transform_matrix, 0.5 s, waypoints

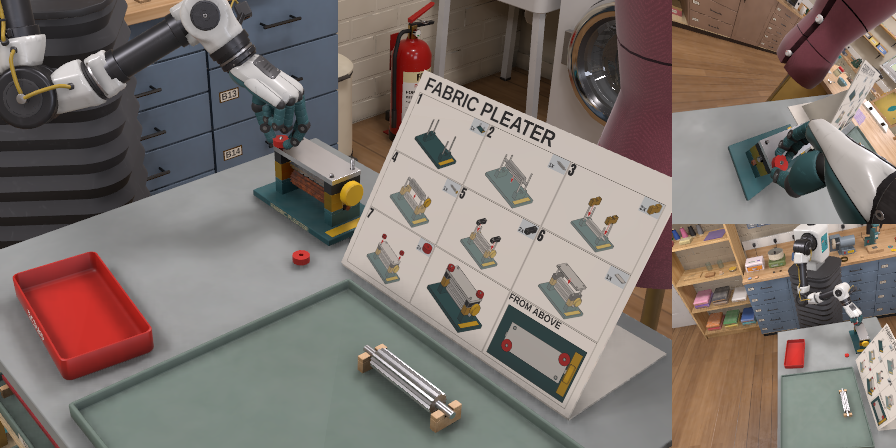R 424 -334 111, 0 -1 -100, 94 -34 0, 15, tips 18 32 124, 24 62 125, 5 62 125, -10 40 61, -21 40 55. Base. Camera 429 -1702 786, 5 85 -52, 100 -6 0
matrix: 0.338 0.941 -0.003 0.424 0.941 -0.338 -0.005 -0.334 -0.006 -0.001 -1.000 0.111; gripper: 0.015; thumb: 0.018 0.032 0.124; index: 0.024 0.062 0.125; middle: 0.005 0.062 0.125; ring: -0.010 0.040 0.061; little: -0.021 0.040 0.055
base: 0.000 0.000 0.000

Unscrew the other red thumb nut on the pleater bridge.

matrix: -0.601 0.799 -0.003 0.424 0.799 0.601 0.000 -0.336 0.002 -0.003 -1.000 0.114; gripper: 0.000; thumb: 0.017 0.063 0.110; index: 0.021 0.044 0.118; middle: 0.005 0.047 0.117; ring: -0.009 0.040 0.058; little: -0.021 0.041 0.052
